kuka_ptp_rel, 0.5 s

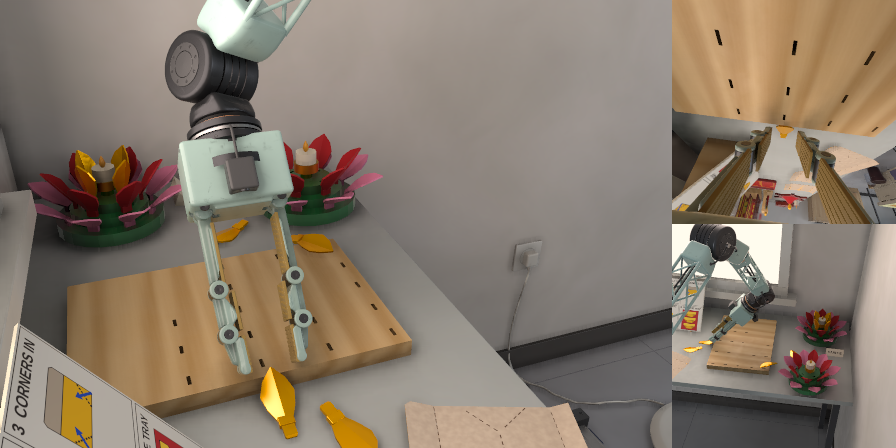R joints -12 51 92 39 64 36, 722 341 61, -41 49 -77, -77 -64 0, 49. Torso joints 28. Base. Camera 465 843 506, 29 -84 -46, -94 -33 0

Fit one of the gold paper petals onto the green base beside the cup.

PTP_REL {A1 -1.11, A2 1.05, A3 1.53, A4 1.51, A5 -2.39, A6 -1.32}
